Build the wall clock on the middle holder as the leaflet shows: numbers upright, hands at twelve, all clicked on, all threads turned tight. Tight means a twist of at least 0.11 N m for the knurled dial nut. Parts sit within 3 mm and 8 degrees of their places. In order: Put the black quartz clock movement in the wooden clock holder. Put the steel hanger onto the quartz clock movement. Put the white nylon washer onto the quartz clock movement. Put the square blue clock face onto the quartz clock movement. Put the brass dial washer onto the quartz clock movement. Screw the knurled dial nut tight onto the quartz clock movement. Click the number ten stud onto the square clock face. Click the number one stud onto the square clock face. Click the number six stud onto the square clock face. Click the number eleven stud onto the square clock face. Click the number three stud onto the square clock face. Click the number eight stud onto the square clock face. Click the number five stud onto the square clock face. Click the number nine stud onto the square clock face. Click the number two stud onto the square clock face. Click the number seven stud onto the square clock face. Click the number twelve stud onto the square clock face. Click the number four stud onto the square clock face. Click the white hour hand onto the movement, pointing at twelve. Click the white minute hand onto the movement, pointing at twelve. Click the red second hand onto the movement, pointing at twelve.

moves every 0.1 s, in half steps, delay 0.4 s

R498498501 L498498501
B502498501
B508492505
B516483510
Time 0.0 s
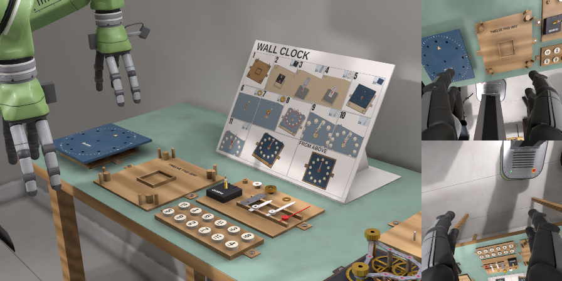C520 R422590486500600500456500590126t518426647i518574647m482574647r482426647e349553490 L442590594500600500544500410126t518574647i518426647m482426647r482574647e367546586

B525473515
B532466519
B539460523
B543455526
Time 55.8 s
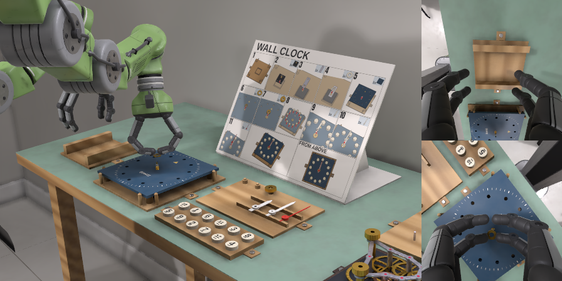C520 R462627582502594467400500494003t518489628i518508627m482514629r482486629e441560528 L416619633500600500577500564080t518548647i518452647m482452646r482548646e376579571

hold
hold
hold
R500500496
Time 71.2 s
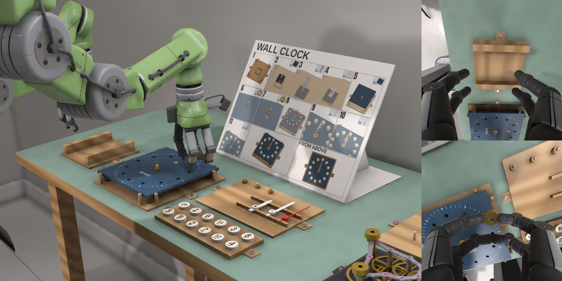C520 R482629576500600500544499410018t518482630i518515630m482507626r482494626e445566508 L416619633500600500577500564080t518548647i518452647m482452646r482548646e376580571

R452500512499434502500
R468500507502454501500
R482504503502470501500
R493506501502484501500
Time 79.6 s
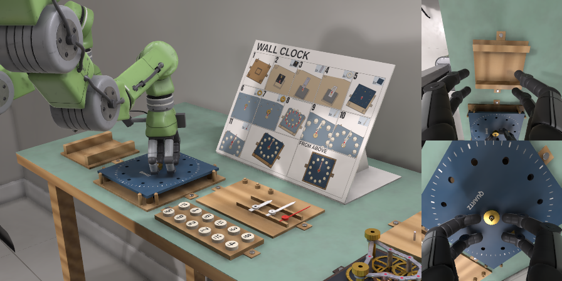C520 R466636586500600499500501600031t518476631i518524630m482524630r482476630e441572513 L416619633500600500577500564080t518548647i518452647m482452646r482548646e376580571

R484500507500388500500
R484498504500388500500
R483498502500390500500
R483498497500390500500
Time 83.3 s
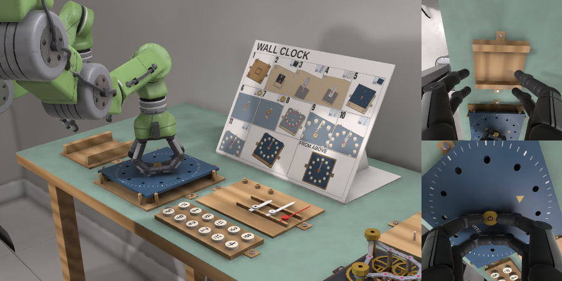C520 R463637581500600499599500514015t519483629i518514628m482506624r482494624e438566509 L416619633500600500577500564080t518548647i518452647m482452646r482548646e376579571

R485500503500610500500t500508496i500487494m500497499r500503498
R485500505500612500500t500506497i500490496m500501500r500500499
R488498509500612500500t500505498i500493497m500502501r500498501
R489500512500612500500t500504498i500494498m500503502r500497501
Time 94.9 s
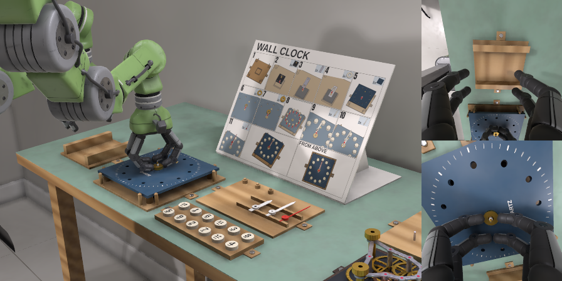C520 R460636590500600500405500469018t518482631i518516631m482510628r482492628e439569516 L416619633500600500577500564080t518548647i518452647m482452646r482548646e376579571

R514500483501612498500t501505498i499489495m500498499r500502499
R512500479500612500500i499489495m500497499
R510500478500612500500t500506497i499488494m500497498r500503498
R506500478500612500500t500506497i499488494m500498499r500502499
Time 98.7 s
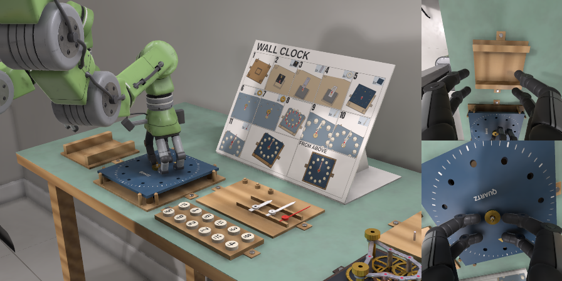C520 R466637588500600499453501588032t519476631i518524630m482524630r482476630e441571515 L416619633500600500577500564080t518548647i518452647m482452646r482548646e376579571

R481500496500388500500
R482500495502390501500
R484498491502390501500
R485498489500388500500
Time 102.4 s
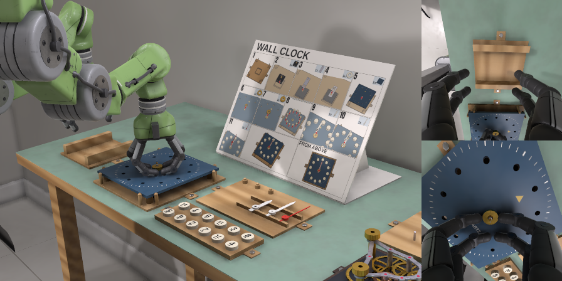C520 R462636581500600500599500514024t519477631i518518631m482510631r482492631e438566508 L416619633500600500577500564080t518548647i518452647m482452646r482548646e376580571

Rt500528480i500464467m500467464r500534463
Rt499526481i500465469m500467465
Rt499525483m500467467r500533466
hold
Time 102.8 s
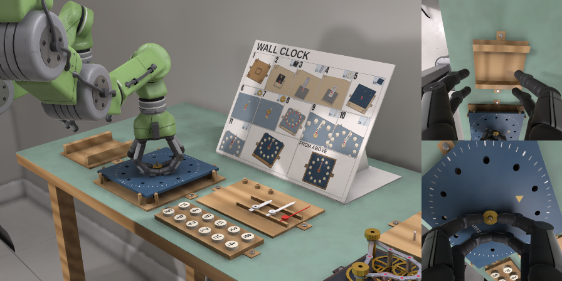C520 R462637581500600500599500514017t519482630i518515630m482507630r482495630e438566508 L416619633500600500577500564080t518548647i518452647m482452646r482548646e376580571

R497496498500524500500t499524482i500464470
R491498500500566500500
R488498500500598500500
R486500504501610498500
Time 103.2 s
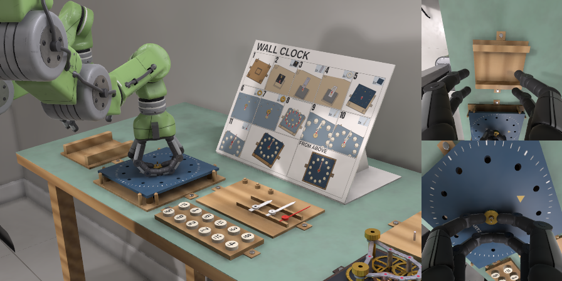C520 R462637581500600500599500514015t519484630i518516630m482506629r482496629e438566508 L416619633500600500577500564080t518548647i518452647m482452646r482548646e376580571

R487500506501612498500
R491500508501614498500
R493498512500614500500
R496498511500612500500
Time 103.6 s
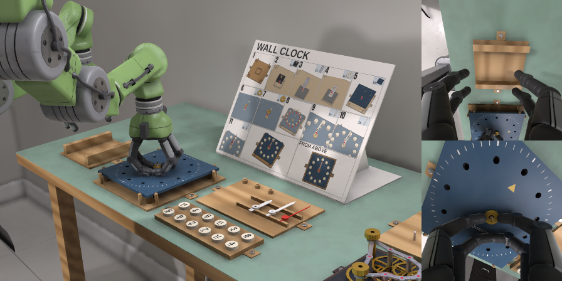C520 R460636582499600499594500466015t519485630i518516630m482506629r482496630e438567508 L416619633500600500577500564080t518548647i518452647m482452646r482548646e376580571

R499500513501612498500
R504500514501614498500
R506498513501614498500
R509498512500614500500
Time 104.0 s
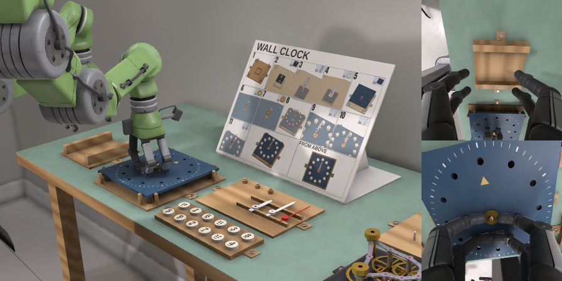C520 R457636584500600500542500409015t519485630i518516630m482506629r482496630e437568510 L416619633500600500577500564080t518548647i518452647m482452646r482548646e376580571

R513500510500612500500
R517500507500614500500
R519498504501614498500
R518498501500612500500
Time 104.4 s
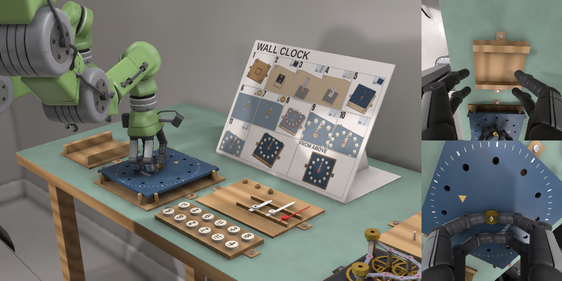C520 R457636588500600500465500406015t519484630i518516630m482506629r482496630e437569513 L416619633500600500577500564080t518548647i518452647m482452646r482548646e376580571

R520500498500612500500
R520500493500614500500
R519500490498614499500
R519500488498614499500
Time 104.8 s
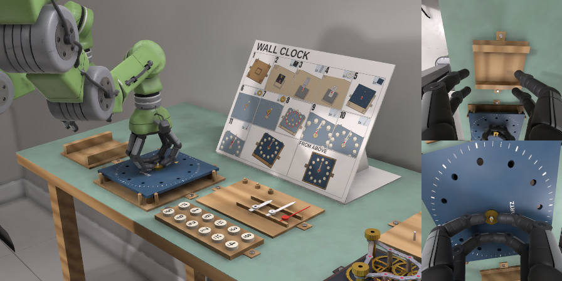C520 R460636591500600500409500459015t519485630i518516630m482506629r482496630e439569516 L416619633500600500577500564080t518548647i518452647m482452646r482548646e376580571

R516498484500612500500
R514498480500612500500
R512500479500614500500
R507500479500614500500
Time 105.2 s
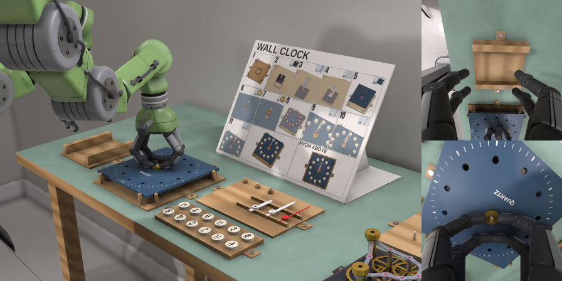C520 R463636591500600500407500536015t519485630i518516630m482506629r482496630e440569517 L416619633500600500577500564080t518548647i518452647m482452646r482548646e376580571

R504500477500614500500
R501500478499614502500i500464468r500533465
R497498477499614502500
R494498478500614500500
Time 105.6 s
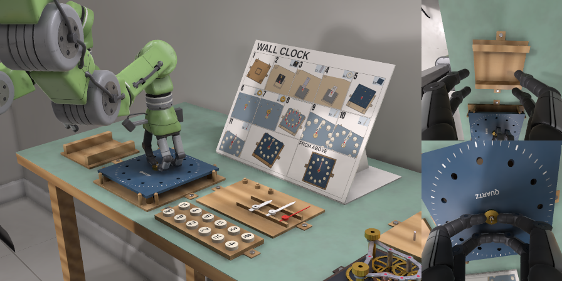C520 R466636588500600500460500592015t519485630i518516630m482506629r482496630e441571515 L416619633500600500577500564080t518548647i518452647m482452646r482548646e376580571

R494498483500590500500
R497500489502550501500
R498498499500492500500
hold
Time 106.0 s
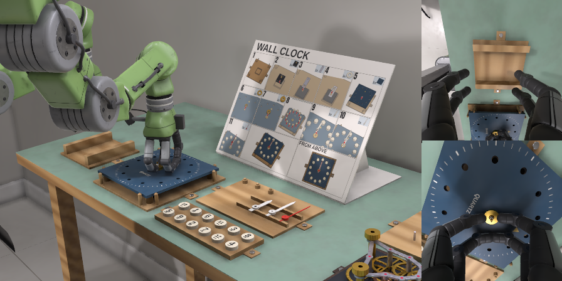C520 R466636584500600499537501593016t519484630i518516631m482506629r482496630e440572512 L416619633500600500577500564080t518548647i518452647m482452646r482548646e376580571

hold
hold
hold
R493498501502506501500
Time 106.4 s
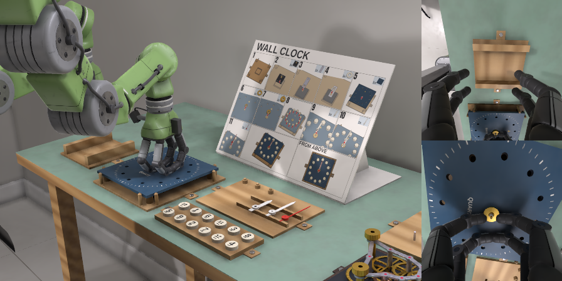C520 R466637583500600499556501583013t519485630i518515630m482506629r482496630e440573510 L416619632500600500577500564080t518548647i518452647m482452646r482548646e376580571

R493498501502514501500
R491498500500518500500
R491496500500520500500
R490496501500520500500
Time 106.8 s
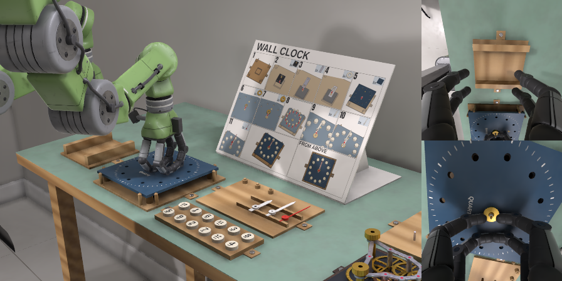C520 R466637583500600499556501583013t519485630i518515630m482506629r482496630e440573511 L416619632500600500577500564080t518548647i518452647m482452646r482548646e376580571

R492496502500518500500
R492496502500512500500
R497498501500494500500
hold
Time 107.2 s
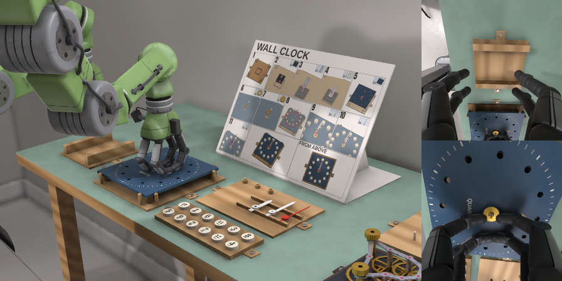C520 R466637582500600499567501575012t519486629i518514630m482506629r482496630e440574510 L416619632500600500577500564080t518548647i518452647m482452646r482548646e376580571

hold
hold
hold
R499498497500500500500
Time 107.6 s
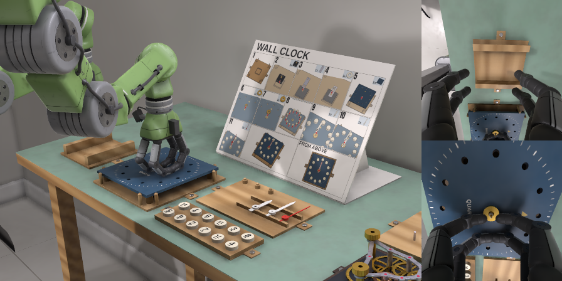C520 R466637582500600499568501573012t519486629i518514629m482506629r482496630e440574510 L416619632500600500577500564080t518548647i518452647m482452646r482548646e376580571

hold
R498498499
hold
R499498497
hold
Rm500468467r500532465
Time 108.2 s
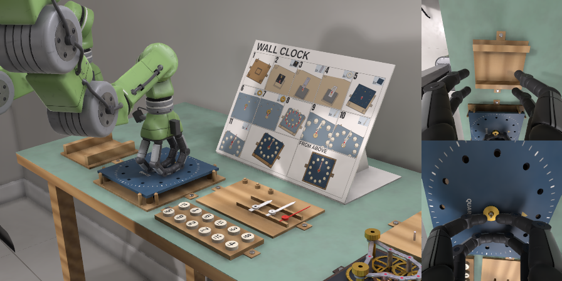C520 R466637582500600499568501573012t519486629i518514629m482506629r482496630e440574510 L416619633500600500577500564080t518548647i518452647m482452646r482548646e376580571

Ri500466470
Rm500470467r500530465
Rt500512492i500479488m500483486r500518485
Rt500500499i500499500m500502500r500498500
Rt500499500i500500501m500504501r500496501
Rt500499499i500501500m500505500r500494500
Rt500499499i500501500m500505500r500495500
Rt500498499i500502499
Rt500493500i500508500m500511501r500488501
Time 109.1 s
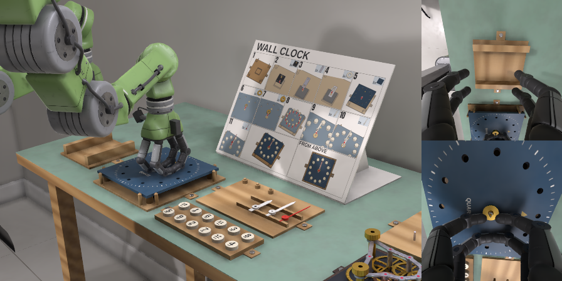C520 R467637582500600499568501573012t519485630i518513630m482507629r482496629e440574510 L416619633500600500577500564080t518548647i518452647m482452646r482548646e376580571

Rt499490501i500512501m500512501r500486501
Rt499494502m500510501
Rt499500501i500506501
Rt500503500m500502500r500498500
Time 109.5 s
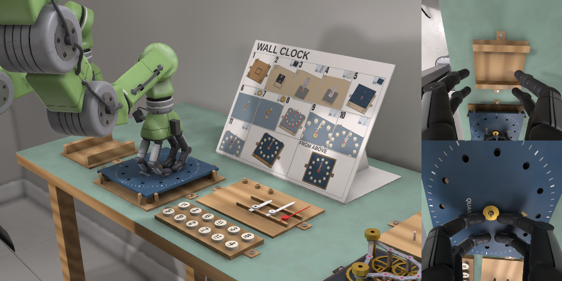C520 R466637582500600499568501573017t519483629i518516630m482512629r482490630e440574510 L416619633500600500577500564080t518548647i518452647m482452646r482548646e376580571

Rt500495500i500496501
Rt500499500m500499500
Rt500509497i500491497m500491496r500509496
Rt500520492i500479489m500477488r500523487
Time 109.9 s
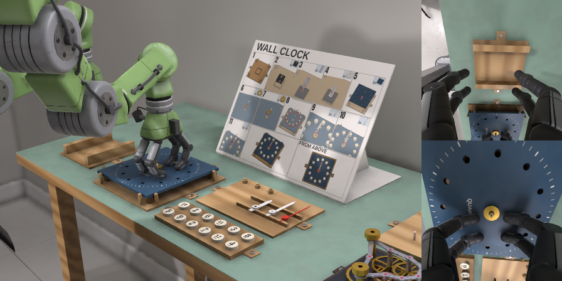C520 R466637582500600499568501573035t518475631i518526630m482523630r482477631e440574510 L416619633500600500577500564080t518548647i518452647m482452646r482548646e376580571

Rt500524487i500473481m500471480r500530479
R498490499500498500500t500495503i500505503m500507504r500493504
R497472501501494498500t500493503i500506504r500484509
R496462502501484498500t500491503i500507504
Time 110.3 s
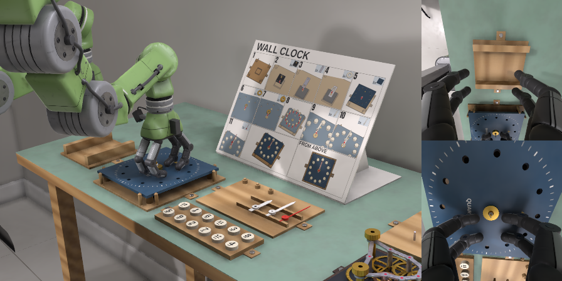C520 R466637582500600499568501573030t518476630i518522630m482522630r482478630e440574510 L416619633500600500577500564080t518548647i518452647m482452646r482548646e376580571

R498468499499472497500t500495501i500505502
R499478495498464499500t500499500i500501500
R501482489498462496500t500501500
R504488484498460496500
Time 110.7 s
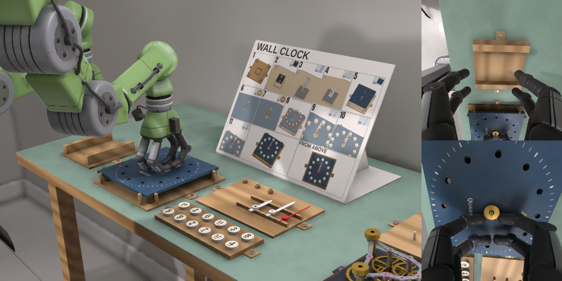C520 R466635582500600499567501574021t518482630i518518629m482514627r482487627e440573510 L416619633500600500577500564080t518548647i518452647m482452646r482548646e376580571

R507490479499460497500t500501500i500499500
R510494471499460497500
R513496466499460497500
R512498463498460496500
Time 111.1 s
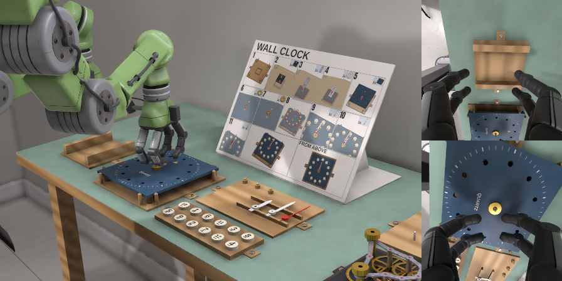C520 R466629581503600498545500589029t518477631i518523631m482522631r482478630e439573509 L416619633500600500577500564080t518548647i518452647m482452646r482548646e376580571

R512498467500460496500
R511500469500460496500
R511500469500460496500
R509500468500460496500
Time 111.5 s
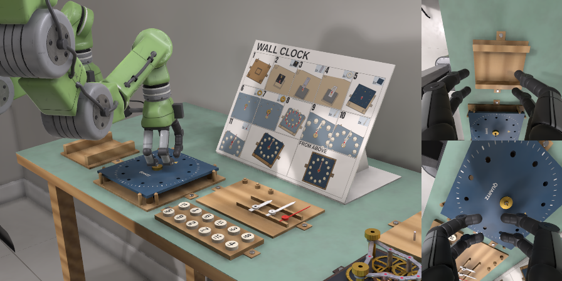C520 R468628576504600499521500598028t518478631i518522631m482522631r482478630e438574505 L416619633500600500577500564080t518548647i518452647m482452646r482548646e376580571

R509498468500462496500
R511498469500462496500
R511500469499460497500
R511500469502460497500
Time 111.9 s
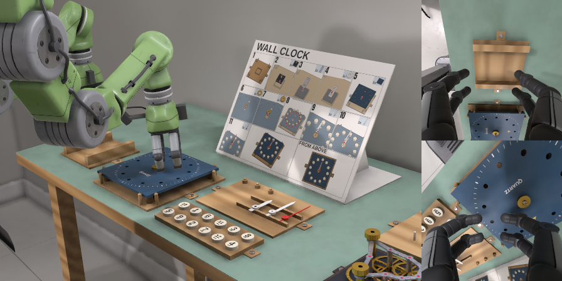C520 R470628570507600501493500600028t518478631i518522631m482522631r482478630e437575499 L416619633500600500577500564080t518548647i518452647m482452646r482548646e376580571

R511500469502460497500
R510500467502460497500
R512500463502460497500
R512502463502462497500
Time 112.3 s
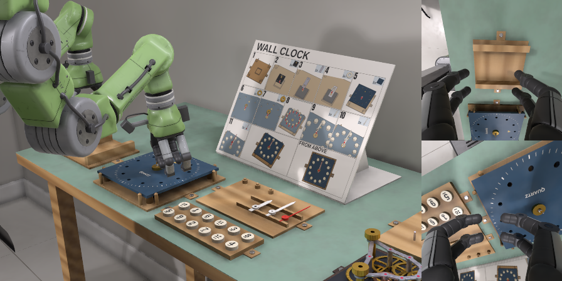C520 R473628564509600503465500594028t518478631i518522631m482522631r482478630e435575493 L416619633500600500577500564080t518548647i518452647m482452646r482548646e376580571

R511502465502462497500
R510504471502460497500
R508508474501460498500
R506510481503460499500
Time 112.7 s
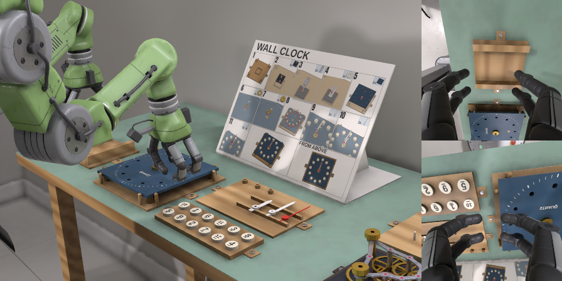C520 R475628558510599508440500580028t518478631i518522631m482522631r482478630e432576486 L416619633500600500577500564080t518548647i518452647m482452646r482548646e376580571

R503510486504460498500
R502514492504460498500
R501520494504462498500
R500522496503468499500
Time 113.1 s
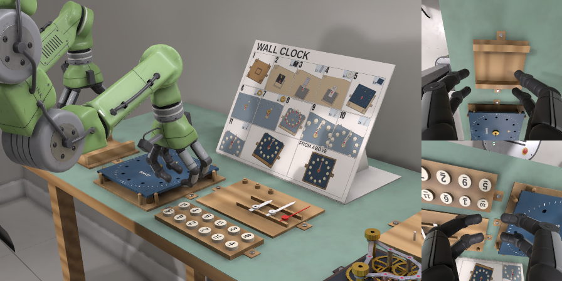C520 R477629552509599512420500560028t518478631i518522631m482522631r482478630e429576481 L416619633500600500577500564080t518548647i518452647m482452646r482548646e376580571

R499518497503476499500
R498514499503484499500
R498512499500492500500
R499508497500496500500
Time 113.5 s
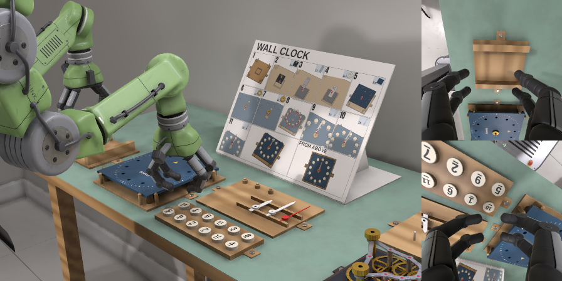C520 R478632550506598517406500535028t518478631i518522631m482522631r482478630e428576479 L416619633500600500577500564080t518548647i518452647m482452646r482548646e376580571

R499506497
R499504497
hold
hold
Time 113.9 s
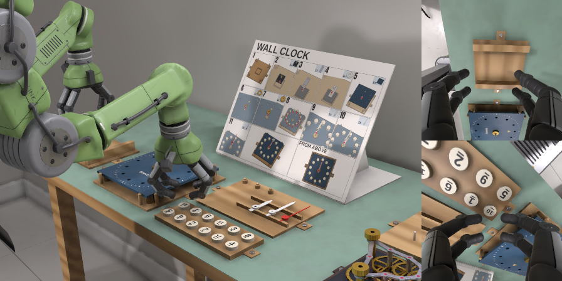C520 R478636550504598518403499523028t518478631i518522631m482522631r482478630e427577478 L416619633500600500577500564080t518548647i518452647m482452646r482548646e376580571

hold
hold
R497498501
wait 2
R500500500
hold
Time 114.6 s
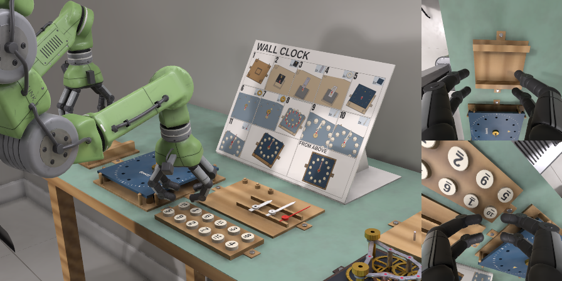C520 R478637550504598518402499522028t518478631i518522631m482522631r482478630e427577478 L416619633500600500577500564080t518548647i518452647m482452646r482548646e376580571

hold
R499508497
R500516496501500498500
R500518496
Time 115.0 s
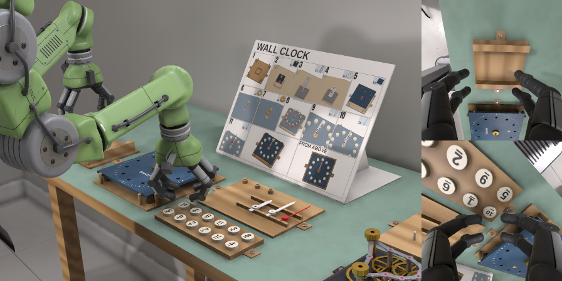C520 R478637551504598518402499522028t518478631i518522631m482522631r482478630e427577479 L416619633500600500577500564080t518548647i518452647m482452646r482548646e376580571

R500512496
hold
R501500498
hold
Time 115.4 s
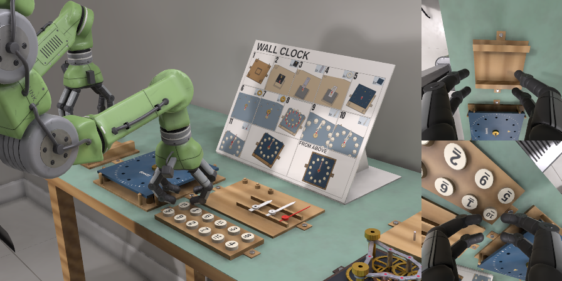C520 R478639550504598519402500522028t518478631i518522631m482522631r482478630e427577478 L416619633500600500577500564080t518548647i518452647m482452646r482548646e376580571

hold
Rt500503500i500497500m500497500r500502500
Rt500505500i500495500m500495500r500505500
Ri500495500m500495500
Rt500504500i500495500m500495500r500505500
Rt500498500i500499500m500495500r500505500
Rt500501498i500494497m500495497r500505498
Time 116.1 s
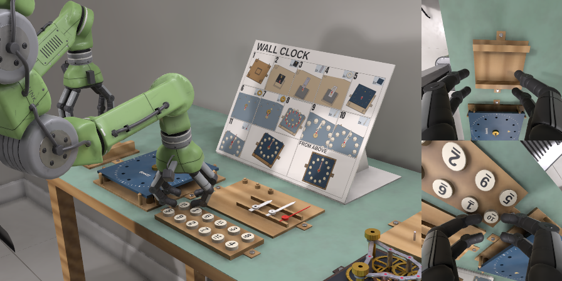C520 R478640550504598519402500522027t518478631i518522631m482522631r482478630e427577478 L416619633500600500577500564080t518548647i518452647m482452646r482548646e376580571

R498498499
R498488499t500504498i500493497m500496498r500504498
R498472499t500504499i500495499
R498448503t500505498i500494498m500497499r500503499
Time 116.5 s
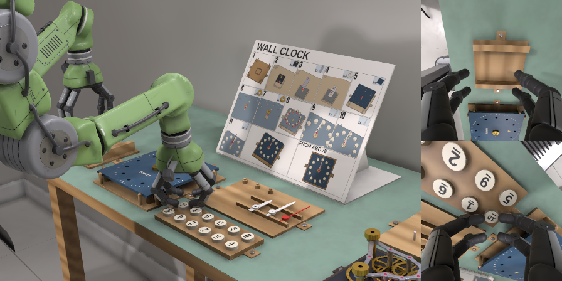C520 R478640550504598519402500522019t518482631i518518631m482516631r482484630e427577478 L416619633500600500577500564080t518548647i518452647m482452646r482548646e376580571

R494432515t500506498i500493497m500496499r500503499
R483442550t500507497i500491496m500495498r500504498
R472464585t500508497i500489496m500495499r500505499
R465484606t500509497i500488495m500496499r500505499
